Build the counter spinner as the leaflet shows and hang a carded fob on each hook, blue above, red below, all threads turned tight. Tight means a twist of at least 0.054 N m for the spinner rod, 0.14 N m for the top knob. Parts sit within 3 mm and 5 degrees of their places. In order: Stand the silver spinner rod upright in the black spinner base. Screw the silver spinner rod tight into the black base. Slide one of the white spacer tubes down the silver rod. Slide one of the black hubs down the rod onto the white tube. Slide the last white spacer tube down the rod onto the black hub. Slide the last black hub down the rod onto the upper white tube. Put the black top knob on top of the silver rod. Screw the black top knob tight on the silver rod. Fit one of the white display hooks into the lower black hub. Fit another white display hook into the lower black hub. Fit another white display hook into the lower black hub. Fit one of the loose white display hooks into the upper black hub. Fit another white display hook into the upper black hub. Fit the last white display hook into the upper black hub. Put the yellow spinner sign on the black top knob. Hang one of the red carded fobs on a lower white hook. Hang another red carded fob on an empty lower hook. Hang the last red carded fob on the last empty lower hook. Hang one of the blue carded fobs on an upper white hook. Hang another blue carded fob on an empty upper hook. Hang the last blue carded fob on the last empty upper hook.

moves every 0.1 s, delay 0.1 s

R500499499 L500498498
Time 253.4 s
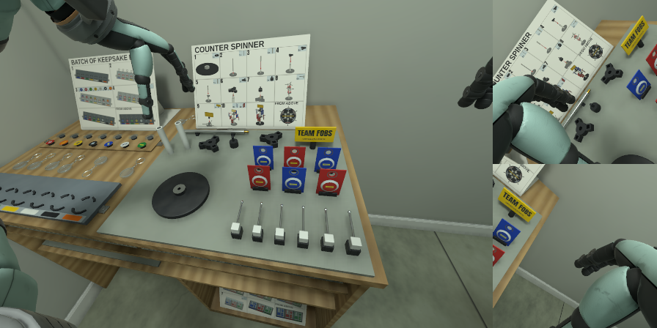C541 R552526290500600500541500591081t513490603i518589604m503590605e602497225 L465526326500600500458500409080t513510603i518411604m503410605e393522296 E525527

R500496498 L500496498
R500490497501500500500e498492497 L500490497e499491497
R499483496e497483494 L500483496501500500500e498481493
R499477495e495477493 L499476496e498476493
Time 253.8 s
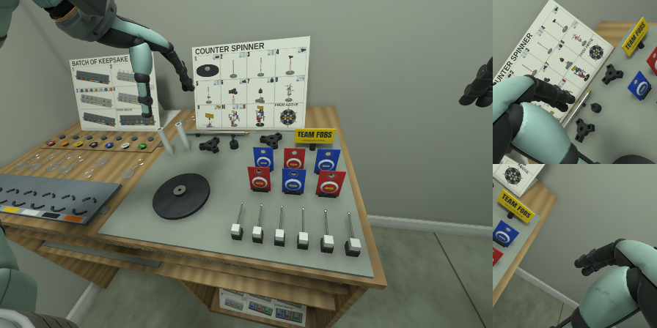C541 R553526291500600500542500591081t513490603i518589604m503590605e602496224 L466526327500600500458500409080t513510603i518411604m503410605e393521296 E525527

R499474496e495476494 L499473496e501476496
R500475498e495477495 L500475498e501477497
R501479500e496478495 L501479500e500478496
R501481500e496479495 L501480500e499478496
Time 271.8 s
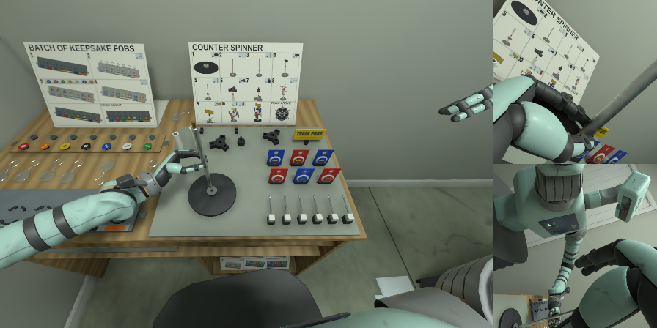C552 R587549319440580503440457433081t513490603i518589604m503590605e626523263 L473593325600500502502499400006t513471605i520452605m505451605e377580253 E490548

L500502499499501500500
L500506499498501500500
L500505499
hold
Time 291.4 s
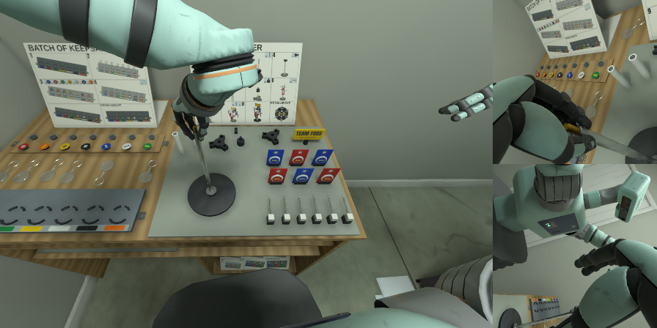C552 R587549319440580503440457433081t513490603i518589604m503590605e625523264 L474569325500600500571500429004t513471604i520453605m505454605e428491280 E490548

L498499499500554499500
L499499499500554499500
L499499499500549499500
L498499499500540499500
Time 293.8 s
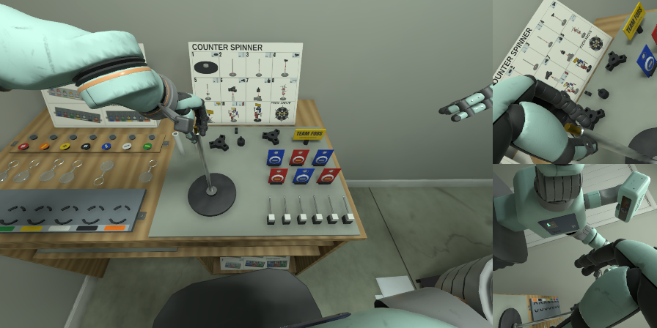C552 R587549319440580503440457433081t513490603i518589604m503590605e626523263 L475569325501600500465501406012t513475605i520450605m505450606e402499274 E490548

Lt500501500m500496500
Lt500499500i500498500
Lt500499500
hold
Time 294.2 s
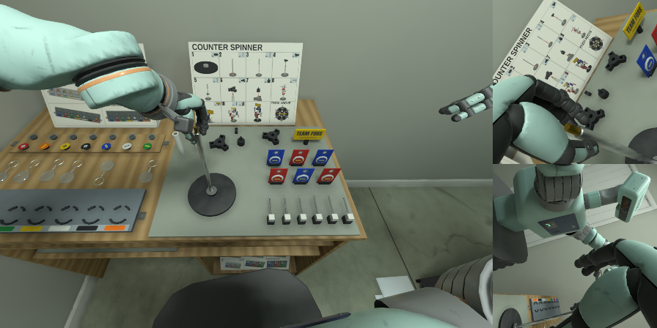C552 R587549319440580503440457433081t513490603i518589604m503590605e626523263 L475569325501600500465501406016t513475605i520447605m505446606e402499274 E490548

hold
hold
L499499498500493500500
L499499498500480500500
L499498499500465500500e530485507
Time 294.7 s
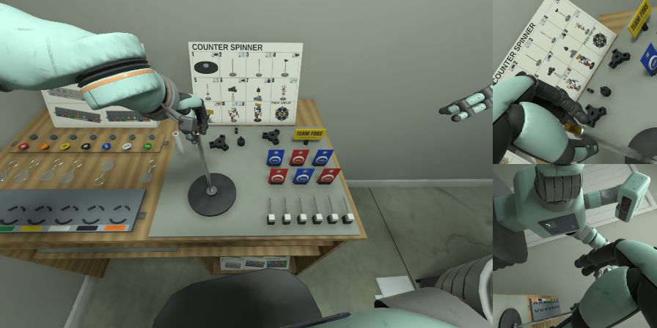C552 R587549319440580503440457433081t513490603i518589604m503590605e626523263 L475570325501600500478500402016t513475605i520446605m505446606e405497275 E490548

L500498499500453500500
L501498498500448500500
L500499498500446501500
L499499499500445501500
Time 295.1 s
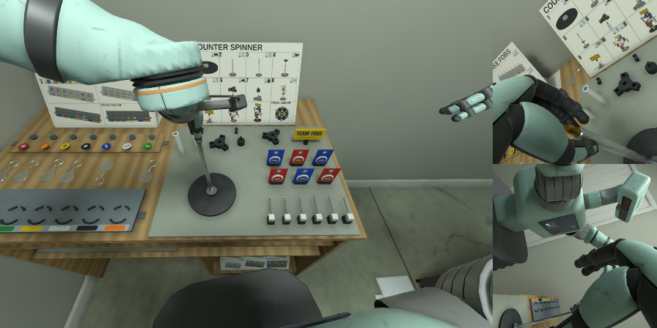C552 R587549319440580503440457433081t513490603i518589604m503590605e625523264 L474569325501600500551500414016t513475605i520446605m505446606e424491280 E490548

L498499499500445501500
L499499498500445501500
L499498497500445500500
L500499498500445500500
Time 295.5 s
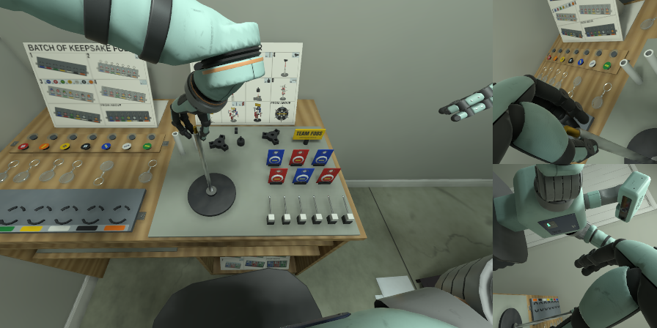C552 R587549319440580503440457433081t513490603i518589604m503590605e625523263 L474569325500600500598500481016t513475605i520446605m505446606e440494284 E490548

L499499498500446500500
L499499498500446500500
L499499499500446500500
L499500499499447500500
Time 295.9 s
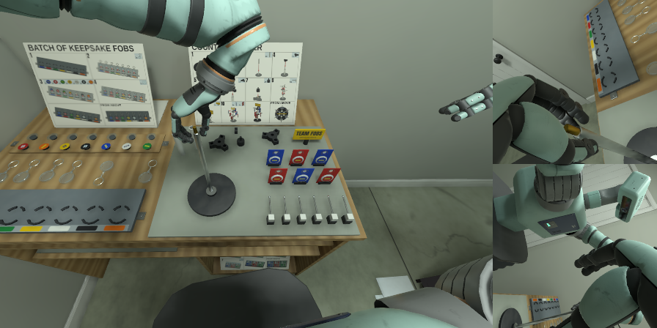C552 R587549319440580503440457433081t513490603i518589604m503590605e625523263 L474569325500600500580500560016t513475605i520446605m505446606e445502290 E490548

L498500498499447500500
L498499498500446500500
L498499498500446500500
L498499498500446500500
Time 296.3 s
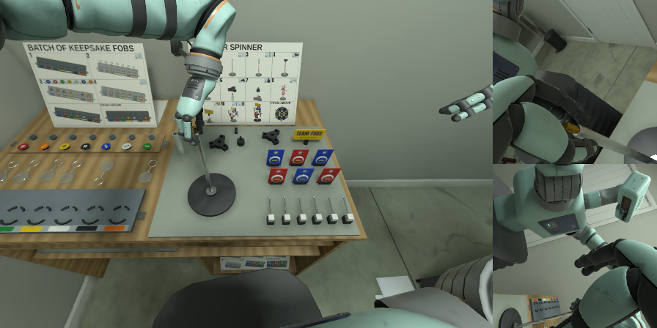C552 R587549318440580503440457433081t513490603i518589604m503590605e625522263 L474569325500600500509500600016t513475605i520446605m505446606e434510294 E490548

L498499498500446500500
L499499498501446499500e455504491
L499499498501446499500
L499499498501446499500
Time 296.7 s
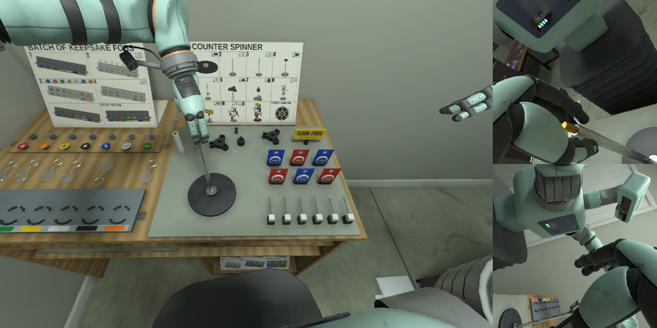C552 R587548318440580503440457433081t513490603i518589604m503590605e626522263 L474569325499600499433500574016t513475605i520446605m505446606e415511290 E490548

L499498499501446499500
L500498498501450499500e472484475
L500498498501459499500
L500497498501473499500
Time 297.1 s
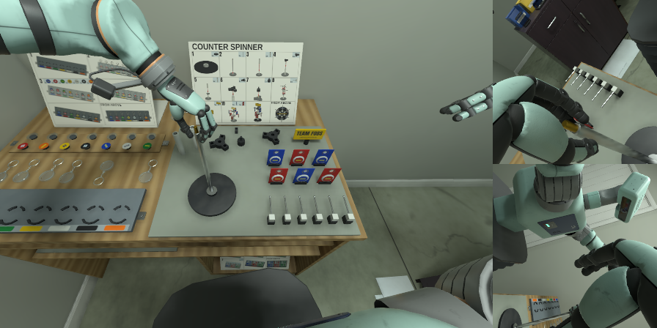C552 R587548319440580503440457433081t513490603i518589604m503590605e626523263 L475570325499600499400500510016t513475605i520446605m505446606e403506280 E490548

L500498498501488499500
hold
hold
hold
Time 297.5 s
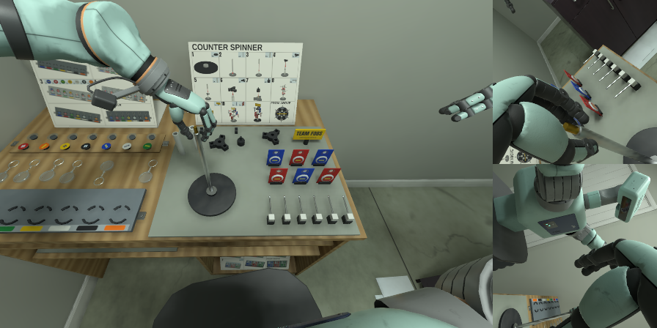C552 R587549319440580503440457433081t513490603i518589604m503590605e626523263 L475569325500600499400500499016t513475605i520446605m505446606e402504278 E490548

Lt500494500i500504500m500506500
hold
Li500505500m500506500
Lt500495500i500505500m500506499
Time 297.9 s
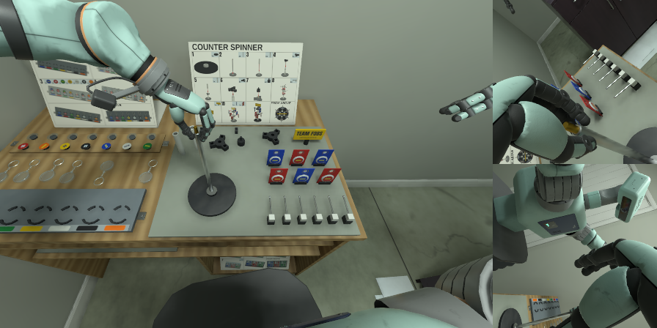C552 R587549319440580503440457433081t513490603i518589604m503590605e626523263 L475569325500600499400500499008t513471605i520450605m505451606e402504278 E490548

Lt500500499i500505500m500501499
Li500505500
L499499499t500494498i499501499m500503498
Lt500489497i499502498m500505498
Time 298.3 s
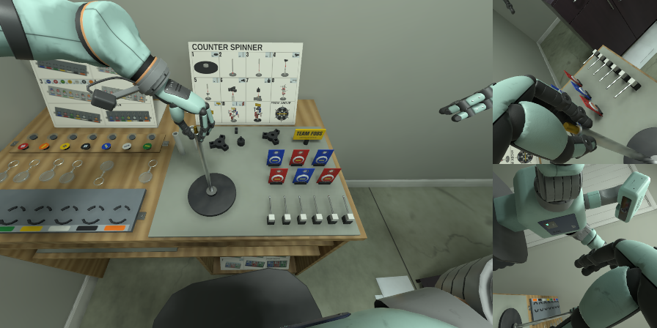C552 R587549319440580503440457433081t513490603i518589604m503590605e626523263 L475569325500600499400500499006t513472604i521453606m506452605e402504278 E490548

L499498499501507500500i499501499
L499498499501521500500t500491498i499503499
L499499499500535500500t500492498
L499499499500546500500m499505498
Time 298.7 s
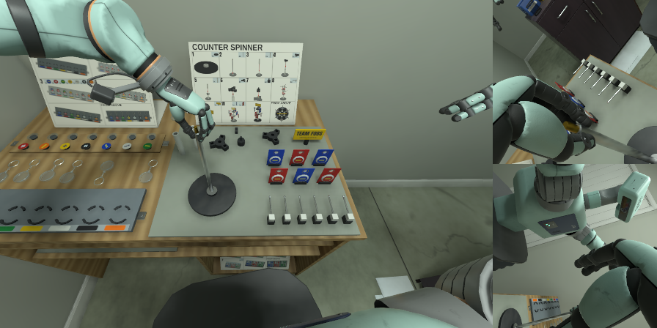C552 R587548319440580503440457433081t513490603i518589604m503590605e626523263 L474569325500600500404500529005t513469605i520452605m506452605e404508283 E490548

L500499499500552500500t500491497i499505498m499506498
L500499498500555500500
L499499498500555500500t500490497i499506498
L499499498500554501500
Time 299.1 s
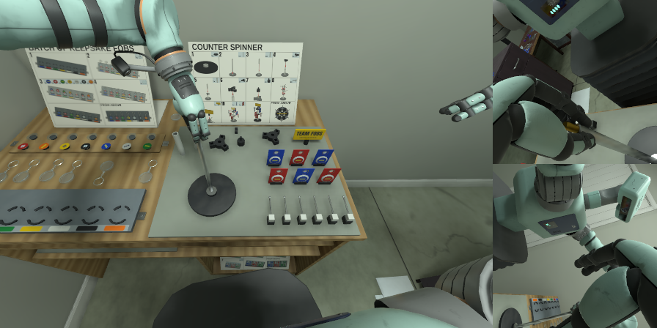C552 R587549318440580503440457433081t513490603i518589604m503590605e626523263 L474570325501600500456501590004t514469605i520452605m505453606e420513292 E490548

L500499498500554501500
L499499498500554501500e550487501
L499498498501555501500
L499498498501555501500
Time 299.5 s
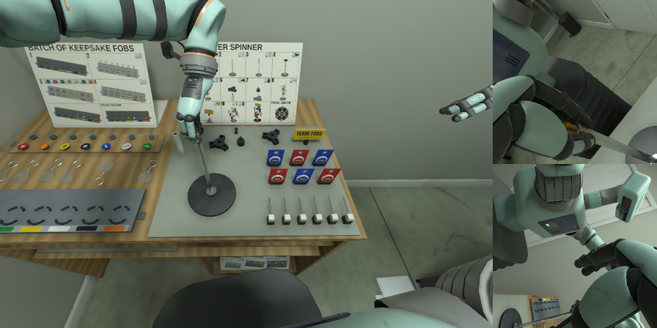C552 R587549318440580503440457433081t513490603i518589604m503590605e625522263 L474570325501600499536500593003t514469605i521453605m505453606e439508293 E490548

L498499498501555501500
L498499498501555501500
L498498499501555501500
L498498499501554500500
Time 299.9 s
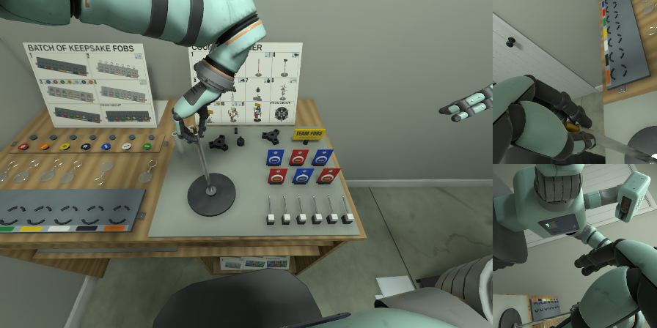C552 R587549319440580503440457433081t513490603i518589604m503590605e625523263 L474570325500600500593500536004t514469605i520453605m505453606e445499288 E490548

L498498499501554500500
L497498499500554500500
L498498500500554500500t499489497i499504499
L498499500500554500500
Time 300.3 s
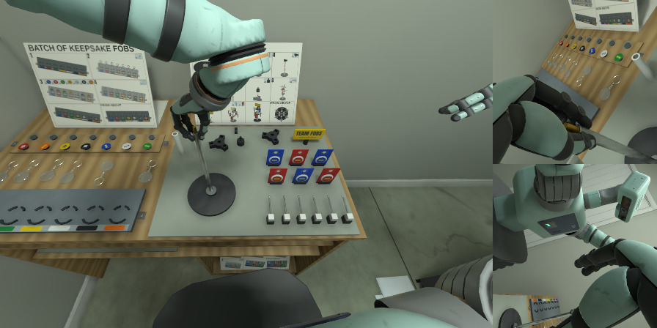C552 R587549319440580503440457433081t513490603i518589604m503590605e625523264 L474570325499600500589500455004t514470605i520453605m505454605e436492283 E490548

L498499499500554499500
L498499500500554499500
L498499500500554499500
L498499500500554499500
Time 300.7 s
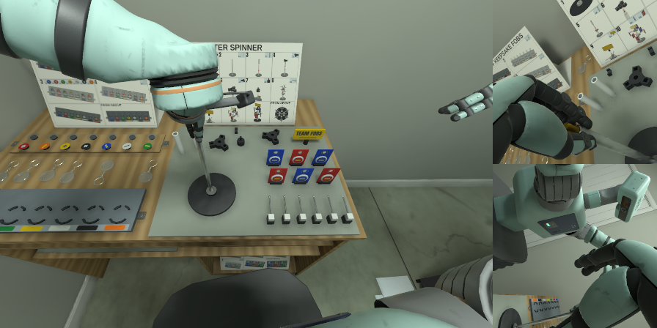C552 R587548319440580503440457433081t513490603i518589604m503590605e625523264 L475570325499600500526500403004t513470605i520454605m505454606e418492278 E490548

L498499500500549499500
L498499500500540499500
L498499500500526499500
L499499501500511499500t498489496m500504498
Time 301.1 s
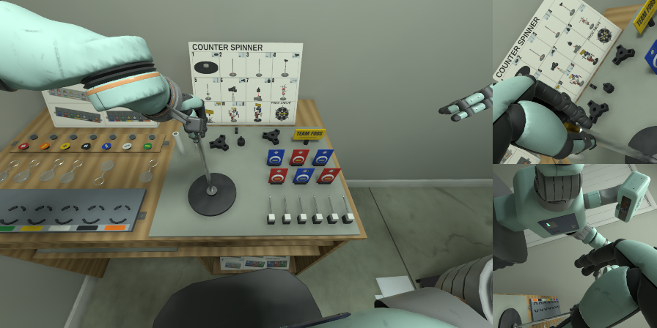C552 R587548319440580503440457433081t513490603i518589604m503590605e626523264 L475570325500600501466501406003t514470605i520453605m505453606e403498275 E490548

hold
L498499500
hold
Lt499494498i499502499m500502499
Lt500501500i500501500m500501500
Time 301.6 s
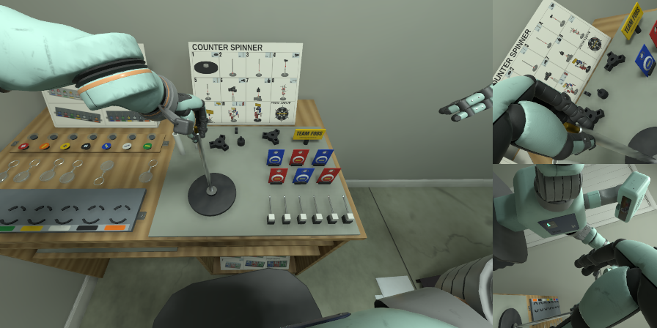C552 R587549319440580503440457433081t513490603i518589604m503590605e626523264 L475570325500600501464501407004t513470605i520453605m505453606e402499274 E490548

Li500499500m500499500
Lt500501500i500498500m500498500
Lt500501500i500497500m500497500
Lt500502500i500497500m500497500
L499499499t499505499i500494500m500494500
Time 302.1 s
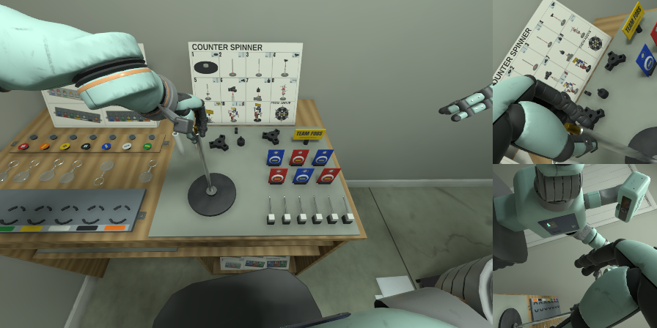C552 R587549319440580503440457433081t513490603i518589604m503590605e626523264 L474570325500600500464501407009t513473605i520451605m505451606e402499274 E490548

hold
Lt499502499i500497500
hold
Lt500499500
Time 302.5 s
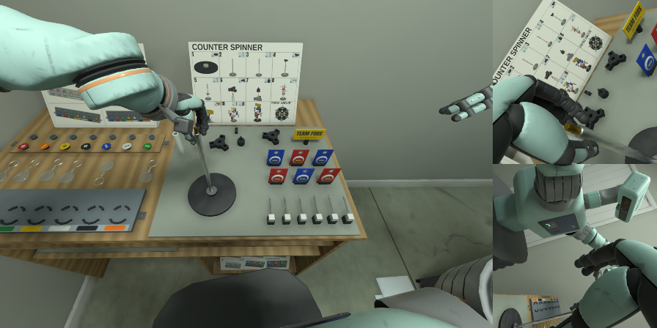C552 R587549319440580503440457433081t513490603i518589604m503590605e626523263 L474570325500600500464500407017t513476605i520446605m505446606e402499274 E490548

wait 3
L499499499500493500500
L499499499500480500500
L500498498500465500500
L500498498500454500500
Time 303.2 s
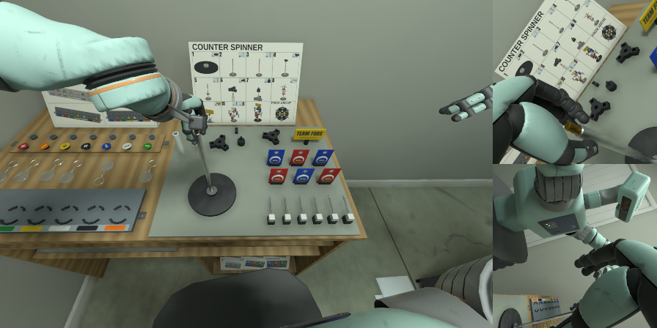C552 R587548319440580503440457433081t513490603i518589604m503590605e626523263 L475570325500600500493500400017t513476605i520446605m505446606e409496276 E490548

L500498499500448500500
L500498499500445500500
L500499498500445501500
L499499498500445501500
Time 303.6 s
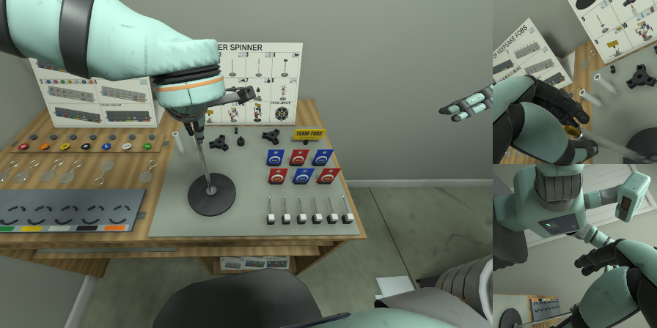C552 R587549319440580503440457433081t513490603i518589604m503590605e625523264 L474570325501600500568499427017t513476605i520446605m505446606e428492281 E490548

L499499498500445501500
L499499498500445501500
L499499498500446501500
L499499498500446500500
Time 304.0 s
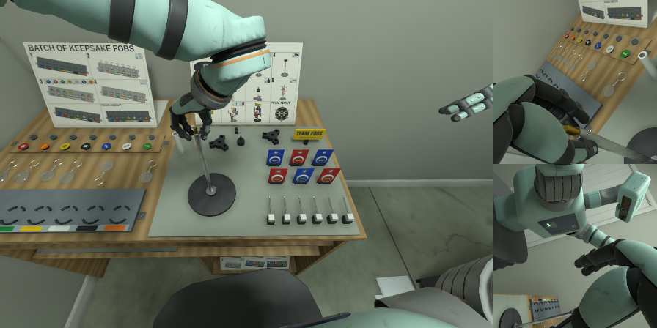C552 R587549319440580503440457433081t513490603i518589604m503590605e625523263 L474570325500600500600500502017t513476605i520446605m505446606e442496286 E490548

L499499499500446500500
L499499499500446500500
L499499498500446500500
L499499498500447500500
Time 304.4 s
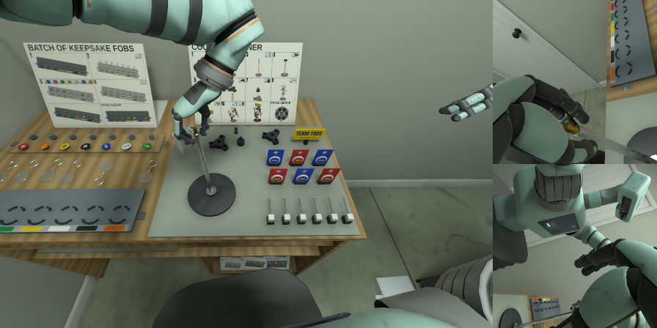C552 R587549319440580503440457433081t513490603i518589604m503590605e625523263 L474570325500600500565500576017t513476605i520446605m505446606e444504291 E490548

L498499499500447500500
L498500498500446500500
L498500498500446499500
L498499498500446499500
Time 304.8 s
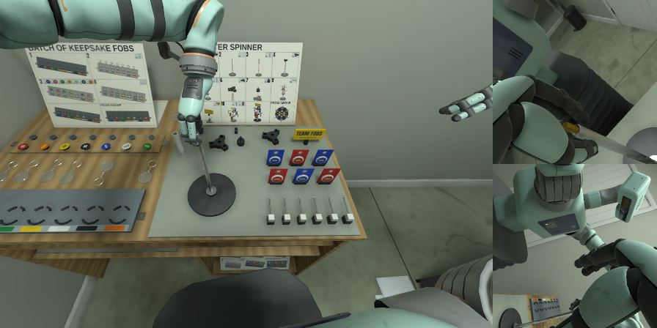C552 R587549318440580503440457433081t513490603i518589604m503590605e625522263 L474570325499600500489500599017t513476605i520446605m505446606e429512294 E490548

L499499498500446499500
L499499498501446499500e455500485
L499498498501445499500
L500498498501445499500
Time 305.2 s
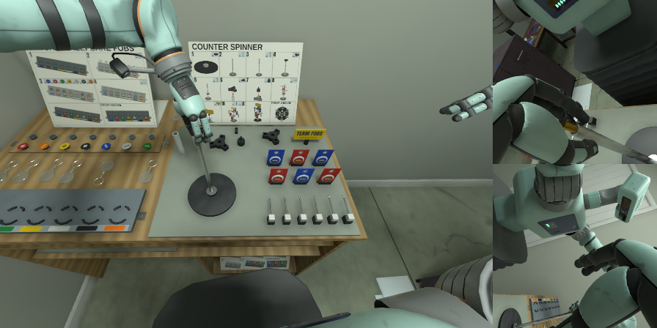C552 R587548318440580503440457433081t513490603i518589604m503590605e626522263 L474570325499600499419500559017t513476605i520446605m505446606e410512288 E490548

L500498498501451499500
L499498498501459499500
L500498499501473499500
L500498499501488499500
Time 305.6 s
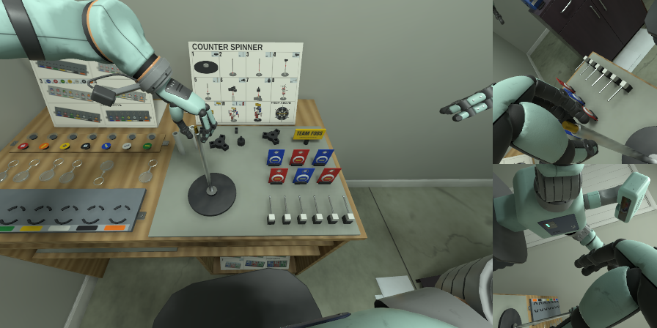C552 R587548319440580503440457433081t513490603i518589604m503590605e626523263 L475570325500600499400500501017t513476605i520446605m505446606e401507280 E490548

hold
hold
hold
Lt500495500i500506500m500506500
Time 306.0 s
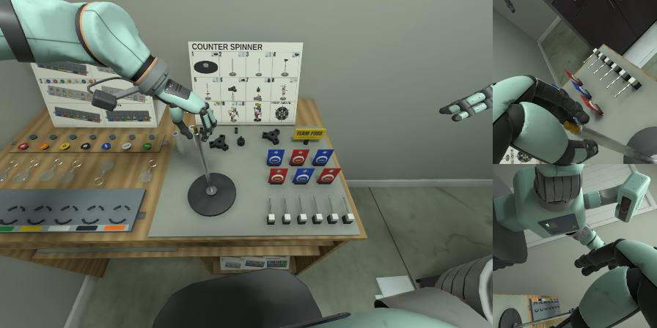C552 R587548319440580503440457433081t513490603i518589604m503590605e626523263 L475570325500600499400500499017t513476605i520446605m505446606e400506279 E490548

hold
Lt500495500i499506500m500506500
Lt500495500i499506500m500506500
Lt500497500m500506500
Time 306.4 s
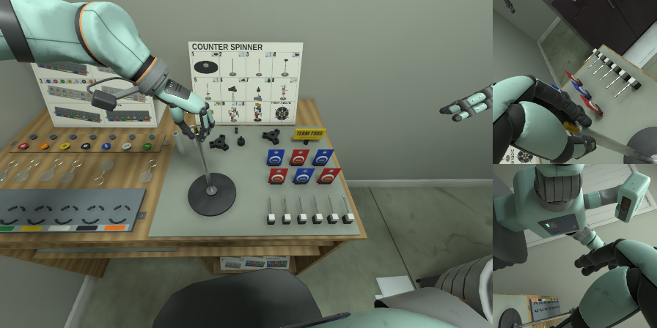C552 R587548319440580503440457433081t513490603i518589604m503590605e626523263 L475569325500600500400500499007t513471605i520452606m505452606e400506279 E490548

Lt500498499i500502499m500502499
Lt501494498i499503498m500502498
Lt501489496i499505497m500503497
L499499498500508500500m500504497
